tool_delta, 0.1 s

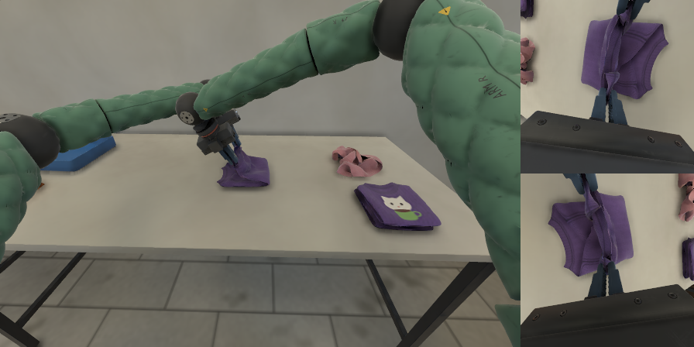R -92 338 625, 45 87 20, 89 -46 -1, 6. L -91 337 755, 45 88 -18, -89 46 1, 7. Base. Camera 440, 0 53 85, 100 0 0

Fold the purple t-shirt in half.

R497470513494500499501 L497530513506500501501 B500500500
